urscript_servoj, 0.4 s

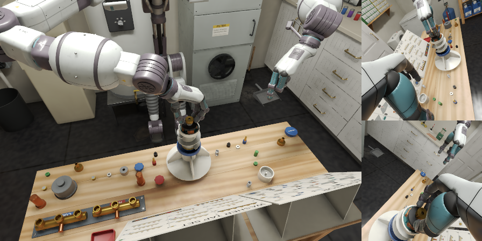R joints 92 41 -96 108 104 -50 -38, 555 4 292, 2 1 -100, -11 99 0, 32, tips 21 32 153, 34 84 155, 9 85 154. L joints 57 81 -54 116 101 -56 -31, 527 360 332, 0 0 -100, -53 85 0, 56, tips 21 -6 153, 21 -110 155, 9 -54 92. Torso joints 567. Camera 1079 -138 835, -68 15 -72, 23 97 -2
servoj([1.6070, 0.7211, -1.6831, 1.8895, 1.8222, -0.8687, -0.6604]) # right
rq_move(187) # right
set_thumb([0.021, 0.032, 0.153]) # right
set_index([0.034, 0.084, 0.155]) # right
set_middle([0.009, 0.085, 0.154]) # right
servoj([0.9873, 1.4192, -0.9416, 2.0266, 1.7651, -0.9762, -0.5405]) # left
rq_move(135) # left
set_thumb([0.021, -0.006, 0.153]) # left
set_index([0.021, -0.110, 0.155]) # left
set_middle([0.009, -0.054, 0.092]) # left
set_torso([0.567])

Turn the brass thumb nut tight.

servoj([1.5680, 0.5564, -1.6067, 1.6549, 2.0896, -1.3289, -1.4319]) # right
servoj([0.9878, 1.4218, -0.9402, 2.0284, 1.7680, -0.9747, -0.5422]) # left
set_thumb([0.021, -0.005, 0.153]) # left
set_middle([0.009, -0.054, 0.093]) # left
set_torso([0.566])
